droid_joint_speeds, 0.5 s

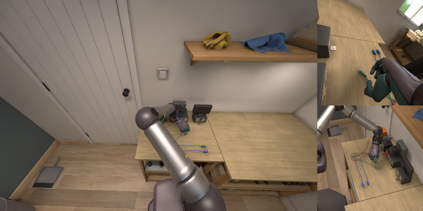R joints -40 67 -50 84 17 66 127, 531 -32 63, 11 -9 -99, -64 -77 0, 8, tips 17 30 106, 18 64 108, 6 43 74, -10 40 66, -22 39 59. Torso joints 691. Base. Camera 25 157 801, 73 2 -68, 3 -100 0

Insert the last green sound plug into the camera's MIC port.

[0.11, 0.14, 0.05, -0.06, 0.10, 0.00, 0.11, 0.91, 0.000, 0.000, 0.000, 0.000, 0.000, 0.000, 0.000, 0.000, 0.000, 0.000, 0.000, 0.000, 0.000, 0.000, 0.000, 0.000, 0.000, 0.000, 0.000]
